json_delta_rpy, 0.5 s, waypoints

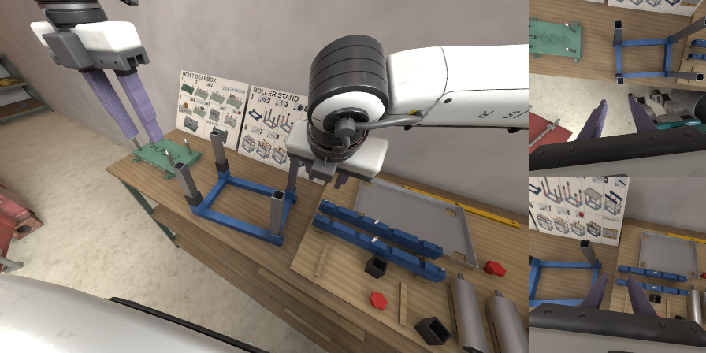R 449 -35 245, 48 -13 -87, -23 -97 2, 46. L 382 338 339, 0 0 -100, 0 -100 0, 50. Base. Head 15 45. Camera 148 22 527, 68 19 -71, 27 -96 0

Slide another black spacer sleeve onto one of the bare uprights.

{"right": {"position": {"x": -0.1, "y": 0.1, "z": -0.2}, "rotation": {"roll": -0.1, "pitch": 0.0, "yaw": 0.0}}, "left": {"position": {"x": -0.2, "y": 0.6, "z": 0.1}, "rotation": {"roll": 0.0, "pitch": -0.2, "yaw": 0.0}}, "base": {"forward": 0.0, "left": 0.0, "turn_left": -14.5}}
